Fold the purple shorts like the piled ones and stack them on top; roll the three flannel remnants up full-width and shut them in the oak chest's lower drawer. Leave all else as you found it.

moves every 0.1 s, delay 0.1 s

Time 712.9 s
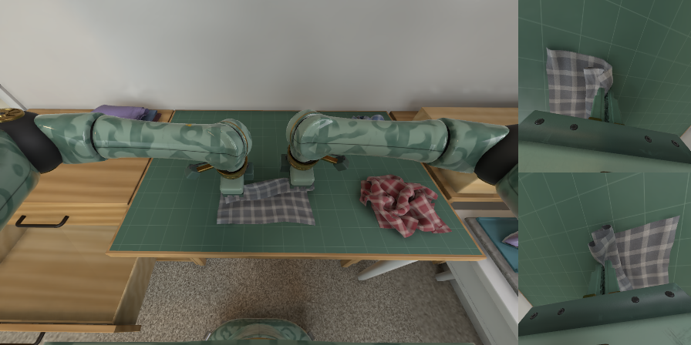C551 R525611330500597526500526403004e595551298 L488612326500597526500474597004e417548302 E500552

R499494487518501499500 L497495489518500501500
R500498485519500499500 L497498487518500501500
R500500484519500499500 L497500486518500501500
R500500484519500499500 L496500486519500501500
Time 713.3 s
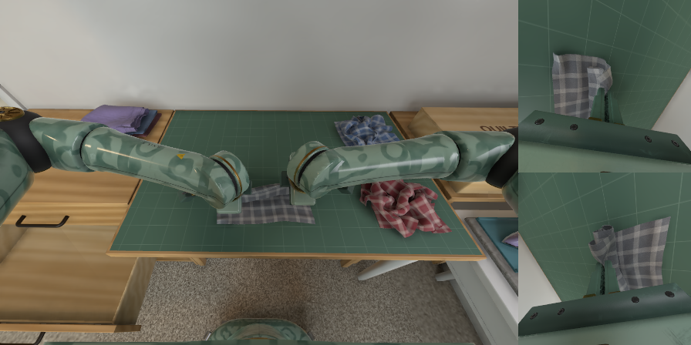C551 R525609324500586550500550414004e597551297 L487610321500587550500450587004e416547302 E500552

R499502486517500499500 L497502487517500500500
R500505487516501499500 L497504487515500500500
R500507487515501499500 L497506488515500501500
R500507487514500499500 L497506488514500501500
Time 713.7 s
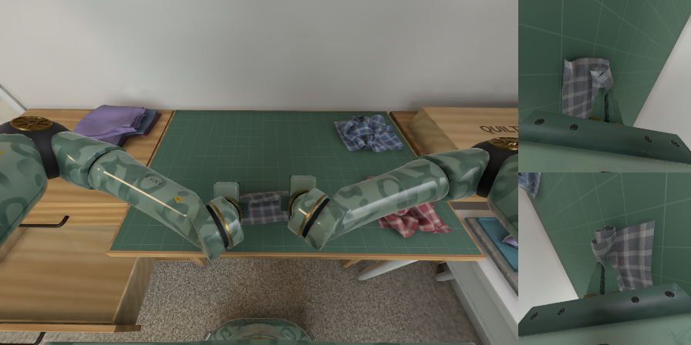C551 R524610318500572570500570428004e594557297 L486611316501572569500431572004e419551303 E500552

R501509489511500500500 L498508491511499501500
R501512492507501500500e494516497 L499510493507499501500
R501515494505501499500e494514497 L499511494505500501500
R501514494504501499500e495514496 L498511494504500501500
